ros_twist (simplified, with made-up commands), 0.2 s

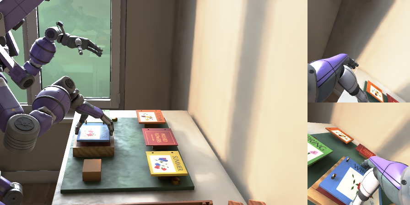R 452 -195 72, 6 2 -100, 99 -16 5, 96, tips 16 -21 118, 21 113 121, 4 111 123, -12 111 120. L 504 267 309, 39 -80 -45, -90 -44 0, 96, tips 15 12 123, 21 -106 124, 4 -106 125, -13 -107 122. Base. Camera 262 -1482 625, 30 90 -31, 95 -30 5

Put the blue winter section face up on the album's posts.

right_twist: {linear: {x: 0.000, y: 0.000, z: -0.033}, angular: {x: 0.00, y: 0.00, z: 0.00}}
right_gripper: {position: 0.096}
right_thumb: {thumb_x: -0.002, thumb_y: -0.027, thumb_z: -0.009}
right_index: {index_x: -0.002, index_y: 0.026, index_z: -0.012}
right_middle: {middle_x: 0.000, middle_y: 0.012, middle_z: -0.006}
right_ring: {ring_x: 0.000, ring_y: 0.012, ring_z: -0.008}
left_twist: {linear: {x: 0.000, y: 0.000, z: 0.000}, angular: {x: 0.00, y: 0.00, z: 0.00}}
left_gripper: {position: 0.096}
left_thumb: {thumb_x: 0.000, thumb_y: 0.000, thumb_z: 0.000}
left_index: {index_x: 0.000, index_y: 0.000, index_z: 0.000}
left_middle: {middle_x: 0.000, middle_y: 0.000, middle_z: 0.000}
left_ring: {ring_x: 0.000, ring_y: 0.000, ring_z: 0.000}
cmd_vel: {linear: {x: 0.000, y: 0.000}, angular: {z: 0.00}}
